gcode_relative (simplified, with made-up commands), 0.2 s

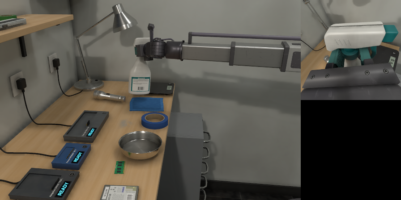R 787 -448 252, 32 -92 -21, -95 -33 0, 34. Base. Camera 895 901 553, -10 -92 -38, -99 11 0

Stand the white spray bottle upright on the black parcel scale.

G91 G1 X-11.5 Y-29.1 Z-0.3 A0.1 B0.1 C-8.1 S27.0
